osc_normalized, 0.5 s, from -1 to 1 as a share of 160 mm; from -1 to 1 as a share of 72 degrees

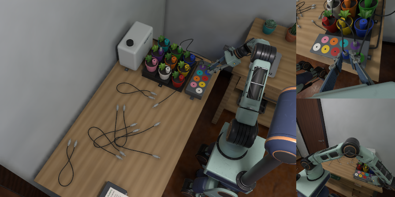R 285 -488 83, 55 33 -76, 49 -87 -2, 24. Base. Camera 179 608 1511, 22 -44 -87, -89 -46 0

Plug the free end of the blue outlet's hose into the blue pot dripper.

[-0.066, 0.011, 0.654, 0.203, 0.145, -0.234, 0.65, 0.000, 0.000, 0.000]
